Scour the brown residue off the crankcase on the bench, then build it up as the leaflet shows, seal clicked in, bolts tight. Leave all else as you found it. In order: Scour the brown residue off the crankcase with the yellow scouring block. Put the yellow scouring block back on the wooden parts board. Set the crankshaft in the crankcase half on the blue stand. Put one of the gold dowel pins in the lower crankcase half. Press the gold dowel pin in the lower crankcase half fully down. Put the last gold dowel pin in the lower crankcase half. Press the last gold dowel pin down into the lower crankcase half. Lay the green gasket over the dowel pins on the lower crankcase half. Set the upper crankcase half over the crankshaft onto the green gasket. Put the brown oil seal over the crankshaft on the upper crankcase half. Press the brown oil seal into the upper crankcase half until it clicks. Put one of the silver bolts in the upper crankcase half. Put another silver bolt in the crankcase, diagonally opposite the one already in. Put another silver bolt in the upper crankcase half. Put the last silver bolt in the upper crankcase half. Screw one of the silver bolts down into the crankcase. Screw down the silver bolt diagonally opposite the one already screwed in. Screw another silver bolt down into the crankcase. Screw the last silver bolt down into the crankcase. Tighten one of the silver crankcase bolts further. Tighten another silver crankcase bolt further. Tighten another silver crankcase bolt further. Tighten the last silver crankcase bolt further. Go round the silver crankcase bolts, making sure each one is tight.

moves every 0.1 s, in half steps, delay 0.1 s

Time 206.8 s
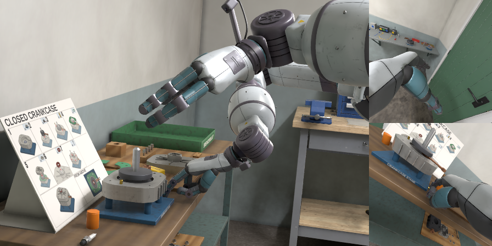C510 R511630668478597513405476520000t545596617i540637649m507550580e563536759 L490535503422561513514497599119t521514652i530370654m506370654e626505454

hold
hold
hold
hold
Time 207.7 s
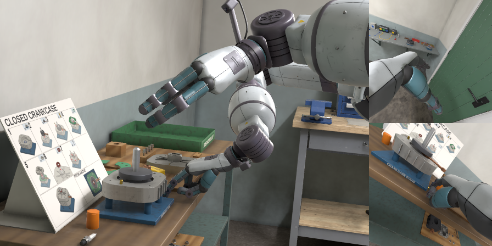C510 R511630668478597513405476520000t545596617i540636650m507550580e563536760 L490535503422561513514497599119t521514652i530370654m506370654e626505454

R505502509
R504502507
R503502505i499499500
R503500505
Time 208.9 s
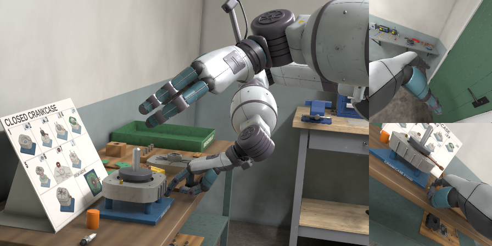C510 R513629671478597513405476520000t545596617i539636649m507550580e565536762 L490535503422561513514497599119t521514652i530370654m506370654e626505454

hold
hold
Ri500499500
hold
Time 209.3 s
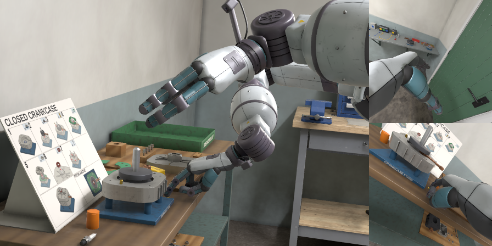C510 R513629671478597513405476520000t545596617i540636650m507550580e565536762 L490535503422561513514497599119t521514652i530370654m506370654e626505454

hold
hold
R501502502
R501502506
R503502510
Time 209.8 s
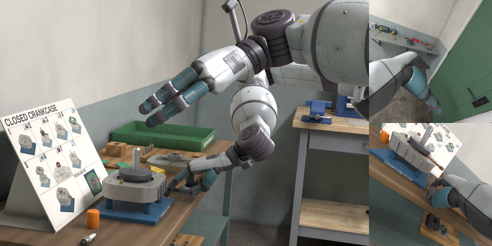C510 R512629671478597513405476520000t545596617i540636650m507550580e565536762 L490535503422561513514497599119t521514652i530370654m506370654e626505454

R506500510
R506500510
R505502509
R502502508i499499500
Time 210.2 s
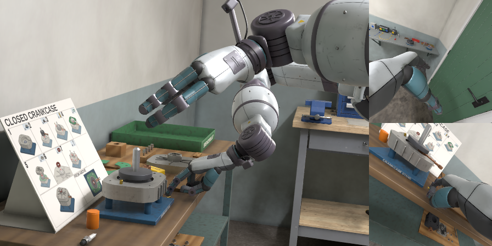C510 R513629672478597513405476520000t545596617i541636650m507550580e567536764 L490535503422561513514497599119t521514652i530370654m506370654e626505454

R504502507
R504502507
hold
hold
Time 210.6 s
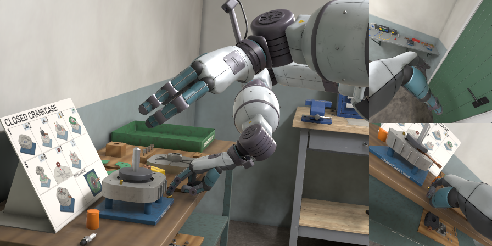C510 R514630674478597513405476520000t545596617i540636649m507550580e569536765 L490535503422561513514497599119t521514652i530370654m506370654e626505454

hold
Ri500498501
R498500501
R498496501501500497500
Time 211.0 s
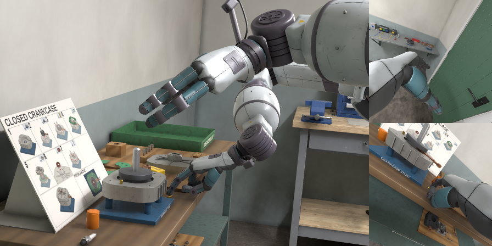C510 R514630674478597513405476520000t545596617i540636649m507550580e569536765 L490535503422561513514497599119t521514652i530370654m506370654e626505454

R498494501
R497494502
R493496504i500501500
R490498506
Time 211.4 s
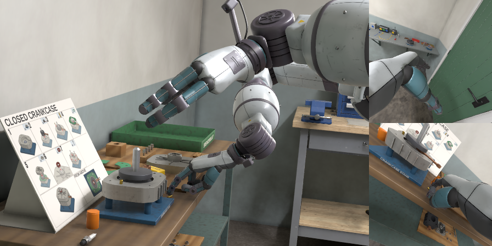C510 R514629674479597513405476520000t545596617i540635650m507550580e569535765 L490535503422561513514497599119t521514652i530370654m506370654e626505454

R487500505
R489502504
R490504503
R495506503e498500497
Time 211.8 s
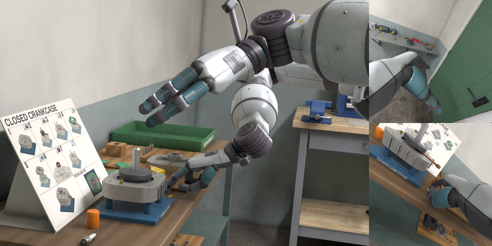C510 R512629675479597514405477520000t545596617i540636650m507550580e570535766 L490535503422561513514497599119t521514652i530370654m506370654e626505454

R497508502e495496496
R498508501e497504495
R500510500e498508497
R502508499
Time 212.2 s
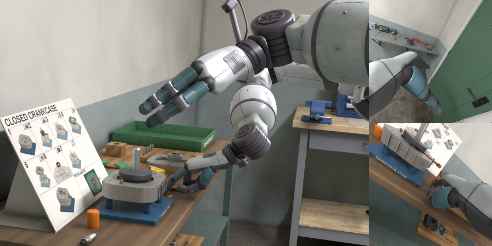C510 R511630676479597514405477520000t545596617i540636650m507550580e569535765 L490535503422561513514497599119t521514652i530370654m506370654e626505454

R503506498
R506502499
R508502498
R510500497
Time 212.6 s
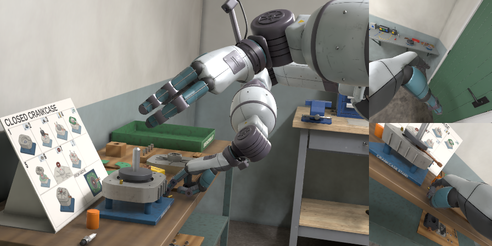C510 R511631676479597513405476520000t545596617i540637650m507550580e569536765 L490535503422561513514497599119t521514652i530370654m506370654e626505454

R509500495
R507500496
R507500496i501499500
R509500495
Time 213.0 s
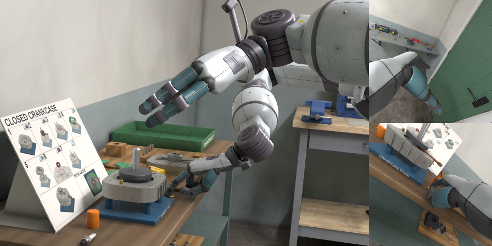C510 R513631675479597513405476520000t545596617i540637650m507550580e569536765 L490535503422561513514497599119t521514652i530370654m506370654e626505454

R509500495i501499500
R509500495i500499500
R508500498
R508500498e496500493
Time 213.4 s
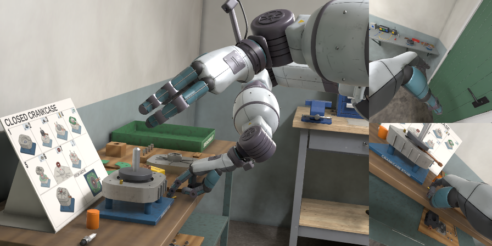C510 R515631674479597514405476520000t545596617i541636649m507550580e569537765 L490535503422561513514497599119t521514652i530370654m506370654e626505454

R507500496e494498494
R509500495e494498494
R507502496
R505500497
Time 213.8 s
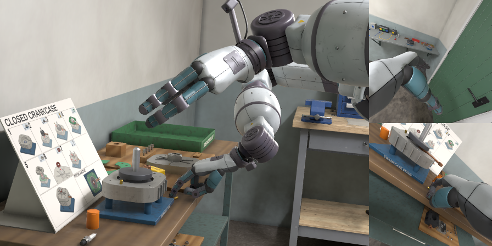C510 R516631673479597514405477520000t545596617i541636649m507550580e568537764 L490535503422561513514497599119t521514652i530370654m506370654e626505454

hold
Ri499500500
hold
hold
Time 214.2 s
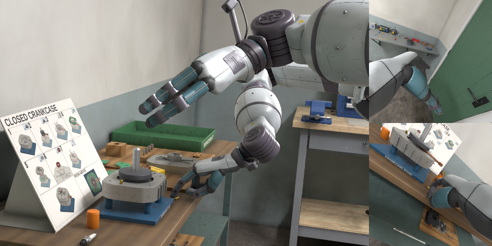C510 R517631673479597514405477520000t545596617i540636649m507550580e568537764 L490535503422561513514497599119t521514652i530370654m506370654e626505454

R498494501500502500500
R497486504
R497480504
R499476503501500502500
R500466500i501500500e504480503
